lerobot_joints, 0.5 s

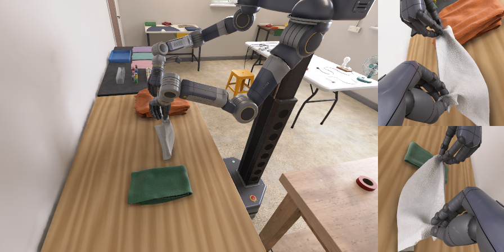R joints 37 64 -83 71 89 -59 -47, 551 -96 1028, 0 0 -100, 31 95 0, 0, tips 16 37 126, 23 52 126, 4 52 126, -13 47 122, -28 49 110. L joints 7 38 -11 70 41 -91 -63, 551 100 1027, 0 0 -100, -30 95 0, 0, tips 16 -42 122, 21 -58 125, 4 -56 124, -12 -52 122, -28 -54 110. Torso joints 755. Base. Camera 603 768 1507, -19 -76 -62, -98 22 4
{"right_j1.pos": 36.6, "right_j2.pos": 63.9, "right_j3.pos": -83.2, "right_j4.pos": 70.6, "right_j5.pos": 88.9, "right_j6.pos": -59.4, "right_j7.pos": -46.6, "right_grip.pos": 0, "right_thumb_x.pos": 16.5, "right_thumb_y.pos": 37.3, "right_thumb_z.pos": 125.5, "right_index_x.pos": 23.4, "right_index_y.pos": 52.1, "right_index_z.pos": 126.3, "right_middle_x.pos": 4.3, "right_middle_y.pos": 52.0, "right_middle_z.pos": 125.8, "right_ring_x.pos": -12.5, "right_ring_y.pos": 46.6, "right_ring_z.pos": 121.8, "right_little_x.pos": -27.9, "right_little_y.pos": 48.9, "right_little_z.pos": 109.7, "left_j1.pos": 7.3, "left_j2.pos": 38.0, "left_j3.pos": -11.4, "left_j4.pos": 70.1, "left_j5.pos": 41.4, "left_j6.pos": -91.3, "left_j7.pos": -62.9, "left_grip.pos": 0, "left_thumb_x.pos": 16.4, "left_thumb_y.pos": -42.2, "left_thumb_z.pos": 121.8, "left_index_x.pos": 21.4, "left_index_y.pos": -57.9, "left_index_z.pos": 125.1, "left_middle_x.pos": 3.6, "left_middle_y.pos": -55.7, "left_middle_z.pos": 124.1, "left_ring_x.pos": -12.1, "left_ring_y.pos": -52.5, "left_ring_z.pos": 121.5, "left_little_x.pos": -27.8, "left_little_y.pos": -54.5, "left_little_z.pos": 109.5, "t1.pos": 755.3, "forward.pos": 0.0, "left.pos": 0.0, "turn_left.pos": 0.0}

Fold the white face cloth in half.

{"right_j1.pos": 44.3, "right_j2.pos": 57.8, "right_j3.pos": -90.0, "right_j4.pos": 79.7, "right_j5.pos": 82.7, "right_j6.pos": -55.4, "right_j7.pos": -43.8, "right_grip.pos": 0, "right_thumb_x.pos": 17.8, "right_thumb_y.pos": 63.6, "right_thumb_z.pos": 114.7, "right_index_x.pos": 20.2, "right_index_y.pos": 38.7, "right_index_z.pos": 120.9, "right_middle_x.pos": 4.7, "right_middle_y.pos": 44.2, "right_middle_z.pos": 121.9, "right_ring_x.pos": -12.5, "right_ring_y.pos": 46.5, "right_ring_z.pos": 121.8, "right_little_x.pos": -27.8, "right_little_y.pos": 48.8, "right_little_z.pos": 109.7, "left_j1.pos": 9.0, "left_j2.pos": 26.6, "left_j3.pos": -12.1, "left_j4.pos": 79.5, "left_j5.pos": 39.8, "left_j6.pos": -90.2, "left_j7.pos": -64.4, "left_grip.pos": 0, "left_thumb_x.pos": 17.1, "left_thumb_y.pos": -55.9, "left_thumb_z.pos": 115.9, "left_index_x.pos": 20.6, "left_index_y.pos": -47.1, "left_index_z.pos": 120.8, "left_middle_x.pos": 4.1, "left_middle_y.pos": -53.6, "left_middle_z.pos": 123.3, "left_ring_x.pos": -12.1, "left_ring_y.pos": -52.4, "left_ring_z.pos": 121.5, "left_little_x.pos": -27.7, "left_little_y.pos": -54.4, "left_little_z.pos": 109.5, "t1.pos": 755.5, "forward.pos": 0.0, "left.pos": 0.0, "turn_left.pos": 0.0}
